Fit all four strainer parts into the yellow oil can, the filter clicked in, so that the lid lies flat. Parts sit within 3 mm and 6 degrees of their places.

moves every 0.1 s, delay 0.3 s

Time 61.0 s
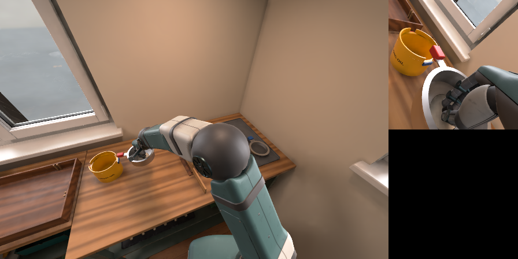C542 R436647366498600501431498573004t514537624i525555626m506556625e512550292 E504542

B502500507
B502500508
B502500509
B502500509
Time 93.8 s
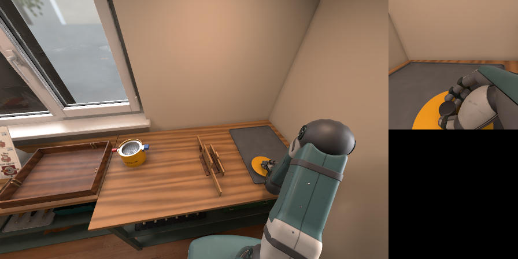C542 R605679374483562576597500522022t515528624i524565625m506564625e577562310 E504542

R438468516500486500500i499491497
R437468515501485500500
R437469514500485500500
R436469514500485501500
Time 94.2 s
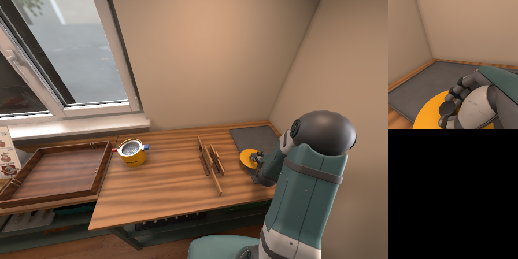C542 R585666379471563572593500538021t514528624i524565625m507564625e564552303 E504542

R435470514500485501500
R434474513500485501500
R433478513501485500500
R430485512501485500500t504518495
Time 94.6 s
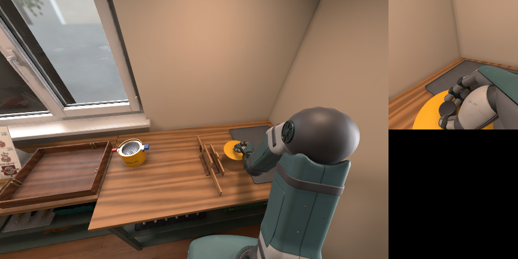C542 R559653385457563565583500556021t514528624i524565625m507564625e552544294 E504542

R429492511500485500500
R428497511500485501500
R428499510500486501500
R428501508500486501500
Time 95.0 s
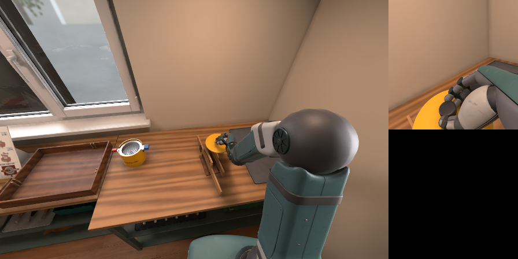C542 R533645390444563555570500572021t514528624i524564625m507564625e545542289 E504542

R427501507500486500500
R428502506501487500500
R428504505501487501500
R428505504500488501500
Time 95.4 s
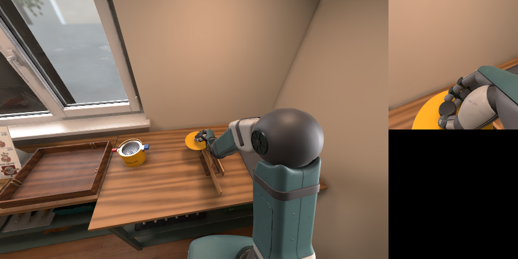C542 R504644394434563542554500584021t515528624i524565625m507563625e537544294 E504542

R428505504500488500500
R428505503500489500500
R428506501500489501500
R428506500500490501500
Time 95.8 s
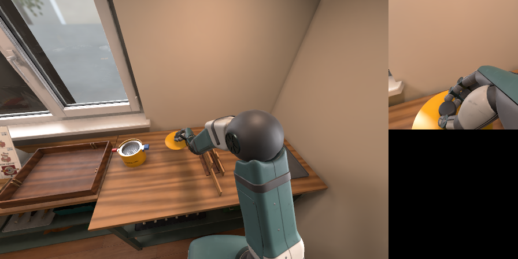C542 R475646396428563530538500592021t515528624i524565625m507563625e527549299 E504542

R429506499501490501500
R430507498501490500500
R431507497500491500500
R437506497500492501500
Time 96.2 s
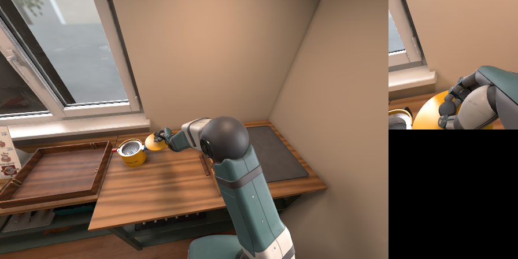C542 R446648397424563518523500597021t515528624i524565625m507563625e515557305 E504542

R447506497500494501500
R465508498500496501500
R480508499
R492505500501499500500
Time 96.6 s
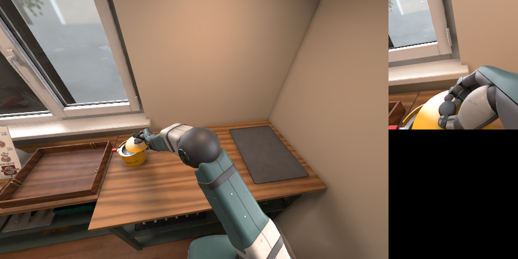C542 R418651396423563508511500599021t515528624i524565625m507563625e503568308 E504542

hold
hold
hold
R500503500498501501500
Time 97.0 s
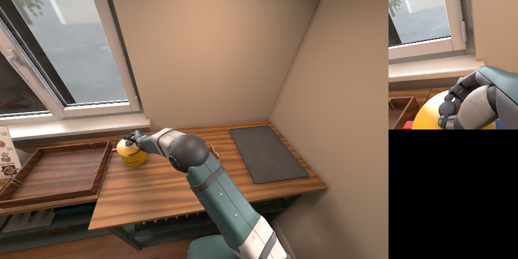C542 R407654395422563505506500600021t515528624i524565625m507563625e498574309 E504542

R500506500496502501500
R500507501496502501500
R501506501497502501500
R501506500
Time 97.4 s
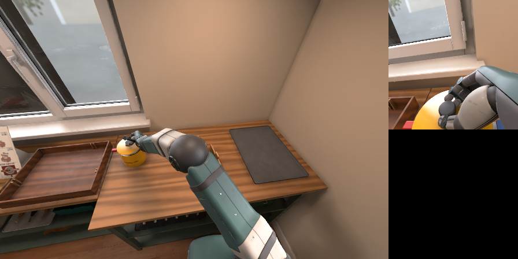C542 R407655395422562505507502600021t515528624i524565625m507563625e497574310 E504542

R501505500
R500504500
R500505500
hold
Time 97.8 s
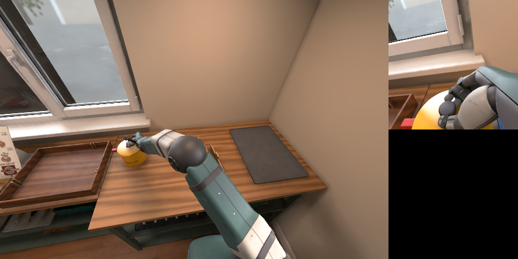C542 R407657395421562504509505599021t515528624i524565625m507563625e497576311 E504542

hold
hold
R500503500
R501503500
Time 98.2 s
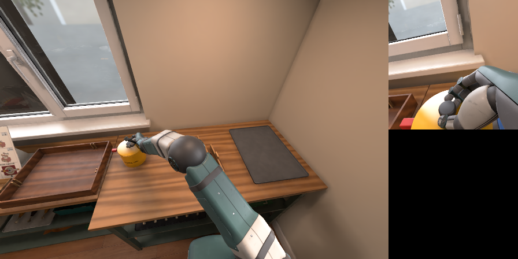C542 R407658396421561504509505599021t516528624i524565625m507563625e496576311 E504542

R501502500
R502500500t504519494m499494498
R501501500
R501502500
hold
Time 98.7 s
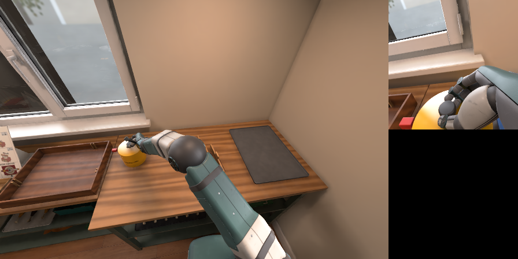C542 R408658396421562504509505599021t516528624i524565625m507563625e497576311 E504542

hold
R500500500500500500500
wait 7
Rt502513497i499493499m500496499
R500501500t501504499i500498499m500499499
R500502500t500499500i500501500m500501500
R500503500499500499500t500497500i500503500m500504500
Rt500495500i500505500m500507501
Rt500494500i499507500m500510501
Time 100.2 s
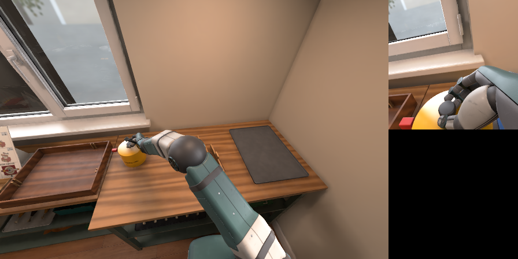C542 R408658396421561505509505599023t516527624i524565625m507563624e497576311 E504542

R500502500500500500500t500496500i499505500m499511502
Rt500499500i500502500m499510502
R500501500t500495500i500506500m499515501
R502497500t500483500i500517500m499528500
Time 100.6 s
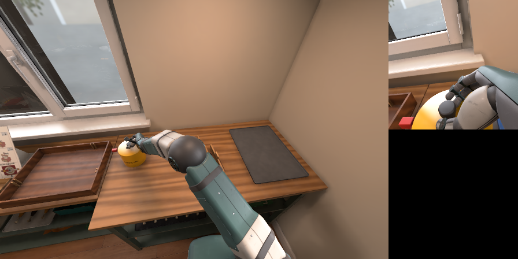C542 R407658396421562504509505599033t516521624i524571625m507568624e496577311 E504542

R505491500t500482500i500518500m498530499
R512480499500501500500m499518499
R520472498500502500500m501499500
R530467498500503500500m501491501
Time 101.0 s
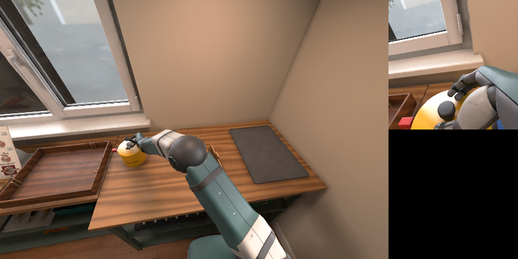C542 R408658395422562504509505599061t515511625i524583626m506590625e497576311 E504542

R537467498500504500500
R537470498499504500500
R531475498499504500500
R521483499
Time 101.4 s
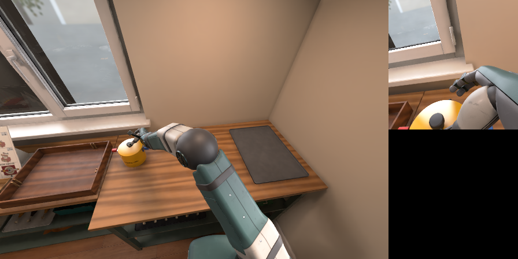C542 R418646395422562507513505599076t515502624i524591625m506594625e503567307 E504542

R512490499500501500500
R506495500
hold
R500500501500500500500
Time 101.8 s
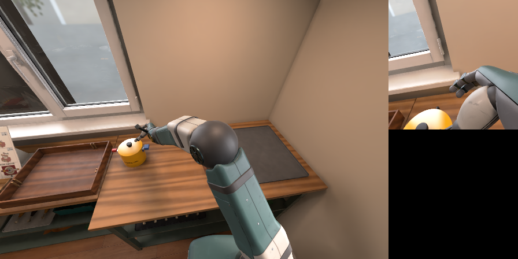C542 R429637394422562511518505598075t515502624i524591625m506592625e511557302 E504542

hold
R500500500
hold
hold
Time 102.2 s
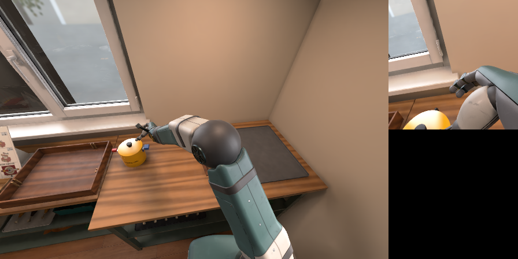C542 R430636394422562511518505598075t515502624i524591625m506592625e512556301 E504542

hold
hold
hold
hold
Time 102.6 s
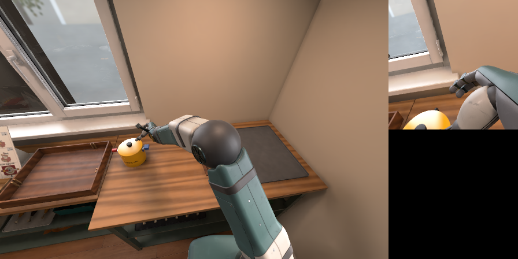C542 R430636394422562511518505598075t515502624i524591625m506592625e512556301 E504542

hold
hold
hold
hold
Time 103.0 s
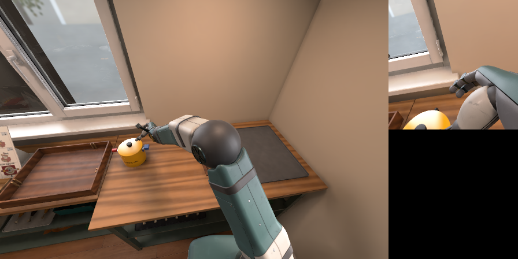C542 R430636394422562511518505598075t515502624i524591625m506592625e512556301 E504542

done
